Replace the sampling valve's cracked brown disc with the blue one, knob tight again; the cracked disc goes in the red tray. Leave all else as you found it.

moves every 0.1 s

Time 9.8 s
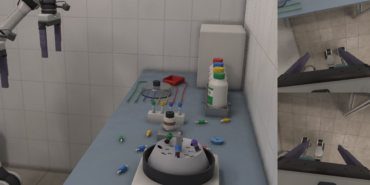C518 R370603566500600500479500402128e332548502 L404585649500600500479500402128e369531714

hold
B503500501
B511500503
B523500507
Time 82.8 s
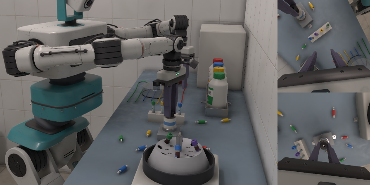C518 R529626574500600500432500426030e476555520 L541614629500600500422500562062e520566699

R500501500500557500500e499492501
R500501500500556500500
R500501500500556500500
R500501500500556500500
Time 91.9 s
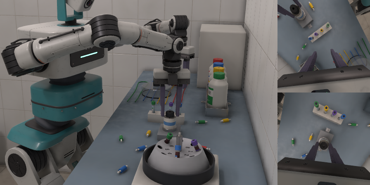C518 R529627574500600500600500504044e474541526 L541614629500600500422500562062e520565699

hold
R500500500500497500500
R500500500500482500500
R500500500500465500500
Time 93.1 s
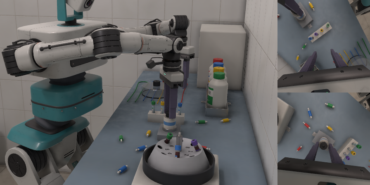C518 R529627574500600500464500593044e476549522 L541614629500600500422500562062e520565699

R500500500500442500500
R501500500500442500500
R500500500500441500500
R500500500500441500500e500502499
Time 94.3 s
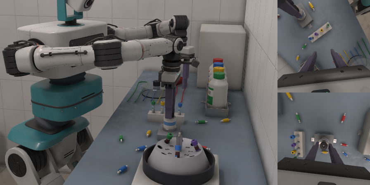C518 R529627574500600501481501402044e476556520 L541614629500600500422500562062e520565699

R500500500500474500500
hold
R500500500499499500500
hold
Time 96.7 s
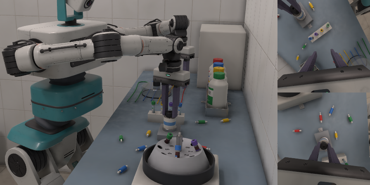C518 R529627574500600500425500566030e476552521 L541614629500600500422500562062e520565699

R500500500500556500500
R500500500500557500500e499490504
R500500500500557500500
R500500500500556500500
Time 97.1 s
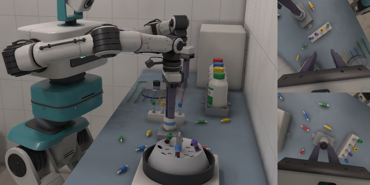C518 R529627574500600500500500600030e475548522 L541614629500600500422500562062e520566699

R500500500500556500500
R500500500500556500500
R500500500500556500500
R500500500500556500500
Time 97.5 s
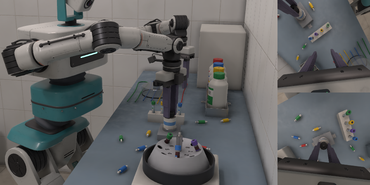C518 R529627574500600500575500566030e475545524 L541614629500600500422500562062e520566699

R500500500500556500500
R500500500500555500500
R500501500500550500500
R500500500500542500500
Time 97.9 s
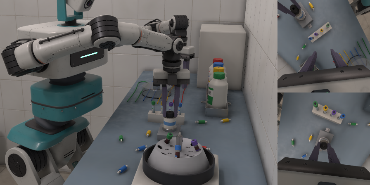C518 R529627574500600500600500495030e474541526 L541614629500600500422500562062e520566699

R500500500500525500500
R500500500500509500500
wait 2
R500500500500500500514
hold
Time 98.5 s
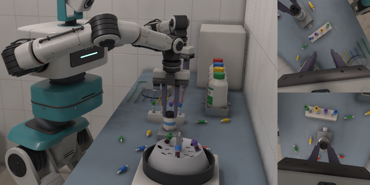C518 R529627574500600500598500480030e474540527 L541614629500600500422500562062e520566699

hold
hold
hold
hold
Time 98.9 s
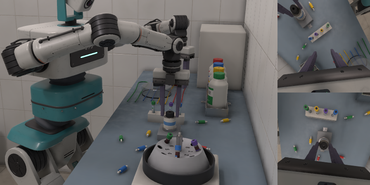C518 R529627574500600500598500480044e474540527 L541614629500600500422500562062e520566699

R500500500500497500500
R500500500500481500500
R500500500500464500500
R500501500500452500500
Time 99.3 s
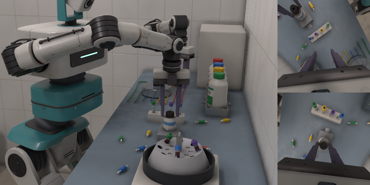C518 R529627574500600500600500499044e474542526 L541614629500600500422500562062e520566699

R500501500500445500500
R500500500500442500500
R500499500500442500500
R500500500500442500500
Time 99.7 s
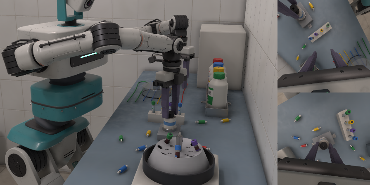C518 R529627574500600500560500580044e475546523 L541614629500600500422500562062e520566699

R500500500500442500500
R500500500500441500500e501505498
R500500500500441500500
R500500500500442500500
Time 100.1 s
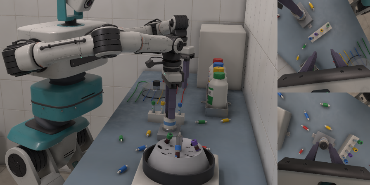C518 R529627574500600500487500599044e476549522 L541614629500600500422500562062e520565699

R500501500500442500500
R500500500500442500500
R500500500500442500500
R500500500500441500500
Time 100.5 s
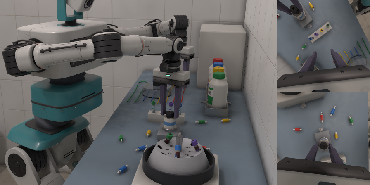C518 R529627574500600500410500544044e476552521 L541614629500600500422500562062e520565699

R500500500500441500500
R500500500500442500500
R500500500500442500500
R500500500500442500500
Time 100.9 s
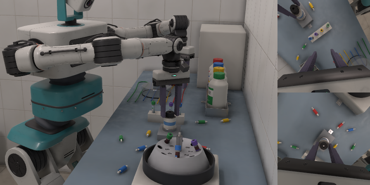C518 R529627574500600500409500458044e476555520 L541614629500600500422500562062e520565699

R500500500500443500500
R500501500500447500500
R500500500500456500500
R500500500500474500500
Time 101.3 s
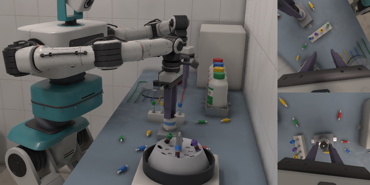C518 R529627574500600501458501409044e476557520 L541614629500600500422500562062e520565699

hold
hold
hold
R500500501499500500460
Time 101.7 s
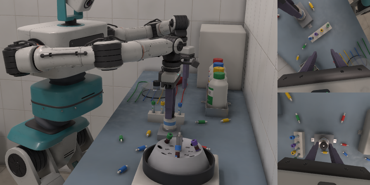C518 R529627574500600501472501404044e477557520 L541614629500600500422500562062e520565699

R500500501499500500460
R500500500500500500460
R500500499500500500462
hold
hold
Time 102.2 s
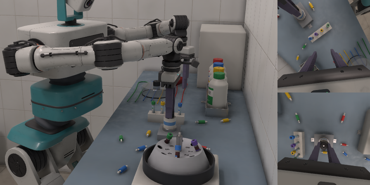C518 R529627574500600500472500404030e477557520 L541614629500600500422500562062e520565699

R500500500501510500500
R500500501501526500500
R501500501500540500500e499495501
R501500501500550500500
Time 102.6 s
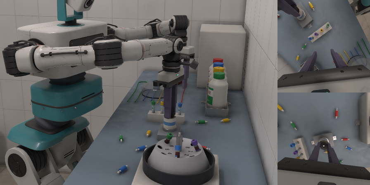C518 R529627574500600500441500419030e477556521 L541614629500600500422500562062e520565699

R501500501501554500500
R500500500500555500500
R500500500500555500500
R500500500500556500500
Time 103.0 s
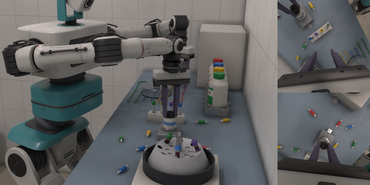C518 R529627574500600500401500488030e476554521 L541614629500600500422500562062e520565699

R500500500500556499500e499492501
R500500500500555499500
R500500500500555500500
R500500500500555500500
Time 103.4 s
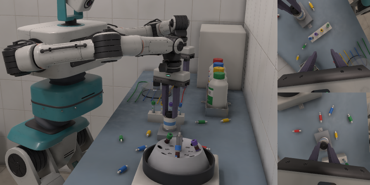C518 R529627574500600500425500566030e476552522 L541614629500600500422500562062e520565699

R500500500500556500500
R500500501500556500500
R500500501499555500500
R500500501499555500500e499490506
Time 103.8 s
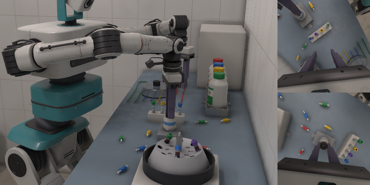C518 R529627574500600500499500600030e476549522 L541614629500600500422500562062e520565699

R500500501500555500500
R500500501499555500500
R500500501499553500500
R500500501500547500500
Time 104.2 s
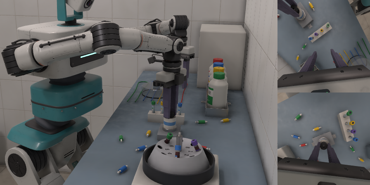C518 R529627574500600500572500569030e475545524 L541614629500600500422500562062e520565699

R500500501500539500500
R500500501500532500500
R500500501500528500500
R500500501500527500500
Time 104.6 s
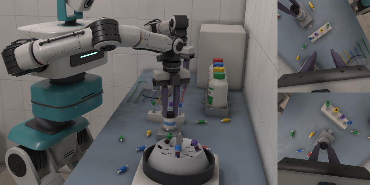C518 R529627574500600500597500525030e475543525 L541614629500600500422500562062e520565699

R500500501500521500500
R500500500500511500500
R500500499500505500500
R500500499
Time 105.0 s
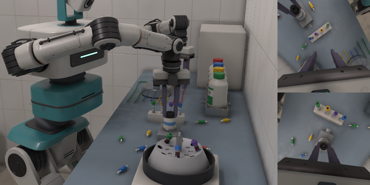C518 R529627574500600500600500507030e475542526 L541614629500600500422500562062e520565699

hold
R500500499500502500540
R500500499500502500540
R500500499500501500540
R500500499500501500540
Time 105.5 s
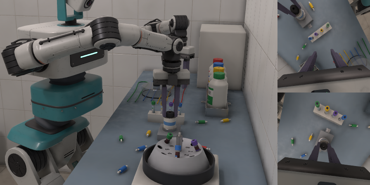C518 R529627574500600500600500507042e475542525 L541614629500600500422500562062e520565699

R500500499500501500540
R500500500500501500527
hold
hold
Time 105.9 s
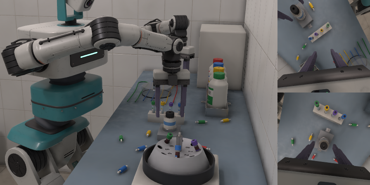C518 R529627574500600500600500505080e474542525 L541614629500600500422500562062e520565699

hold
hold
R500495501
R500485501
R500473500
